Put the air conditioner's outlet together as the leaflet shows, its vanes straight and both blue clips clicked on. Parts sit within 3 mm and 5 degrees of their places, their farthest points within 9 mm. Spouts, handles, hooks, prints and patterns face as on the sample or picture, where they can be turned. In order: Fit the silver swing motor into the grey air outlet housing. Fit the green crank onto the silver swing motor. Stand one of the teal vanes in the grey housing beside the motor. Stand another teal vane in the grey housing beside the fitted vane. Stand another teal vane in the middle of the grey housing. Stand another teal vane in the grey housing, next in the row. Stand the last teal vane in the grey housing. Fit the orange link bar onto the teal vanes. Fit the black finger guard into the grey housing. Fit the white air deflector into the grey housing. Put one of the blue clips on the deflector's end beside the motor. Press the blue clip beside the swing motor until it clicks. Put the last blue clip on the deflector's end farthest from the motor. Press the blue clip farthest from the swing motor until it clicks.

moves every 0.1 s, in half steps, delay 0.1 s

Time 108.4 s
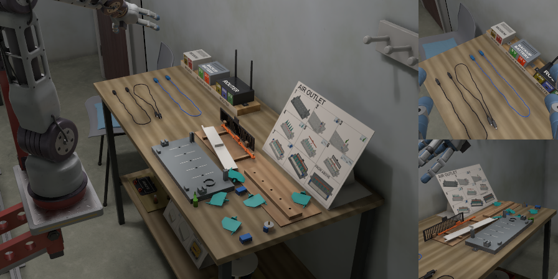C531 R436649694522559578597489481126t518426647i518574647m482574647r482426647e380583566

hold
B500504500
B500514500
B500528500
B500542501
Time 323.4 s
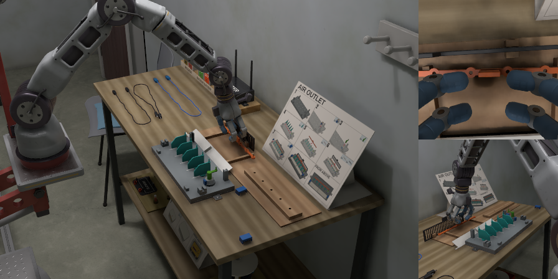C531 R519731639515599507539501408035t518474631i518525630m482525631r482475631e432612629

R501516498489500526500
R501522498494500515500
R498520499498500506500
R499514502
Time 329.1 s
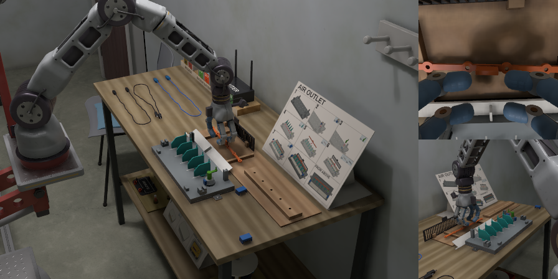C531 R508731634501600501542501409028t519478630i518522630m482522631r482478630e432612628

R504490506523434488500t500502500
R503494508523432488500t500502500i500497500
R504496506523432486500t500503500
R505496509525430487500t500501500i500497499m500497499r500503499
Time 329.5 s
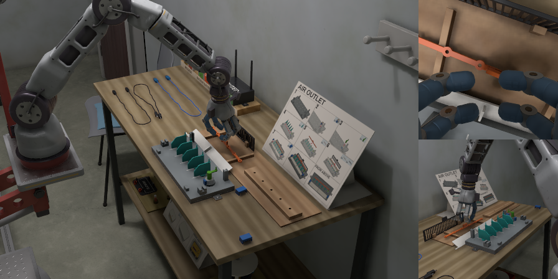C531 R509728636504599516574508433021t519481630i518518630m482517631r482482630e430610625

R508496508525430487500i500499500m500499500r500501500
R507496509524430489500i500499500m500499500r500501500
R508498508523430486500t500501500i500501500m500501500r500499500
R507500509523430486500
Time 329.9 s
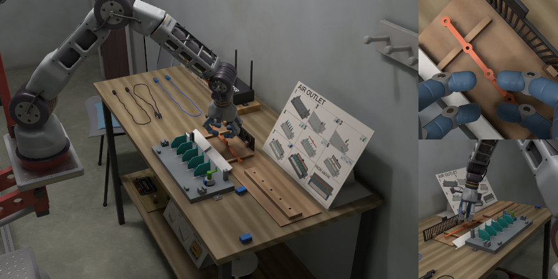C531 R510727638501594534597508477018t519482630i518516630m482516630r482484630e433612620

R506500507523434488500i500501500m500501500r500499500
R506502507520440489500
R503502503517454492500
R501502503511470496500
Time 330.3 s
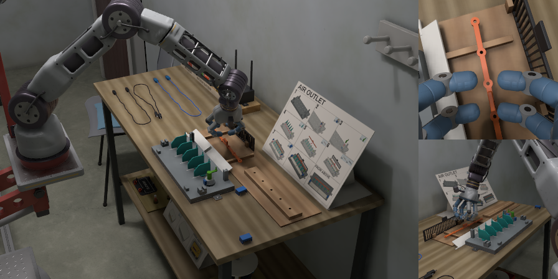C531 R511726640490589545597499523018t519483630i518517630m482517630r482483630e438619617

hold
R502502501501496498500
hold
R500500500
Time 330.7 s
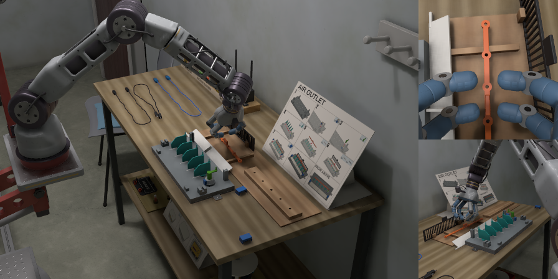C531 R511727640486587548593496536018t519483630i518517630m482517630r482483630e441621617

hold
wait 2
R500508500
R497518501
R497530501502502501500
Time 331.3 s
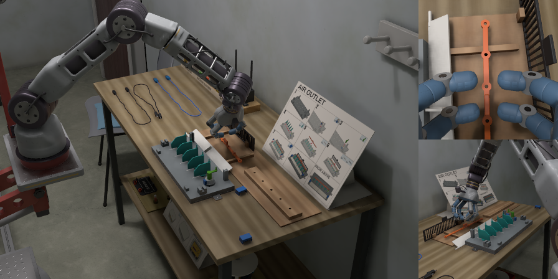C531 R511727640486587548593495536018t519483630i518517630m482517630r482483630e441621617

R497534501
R498528499
R500516500
R500506500
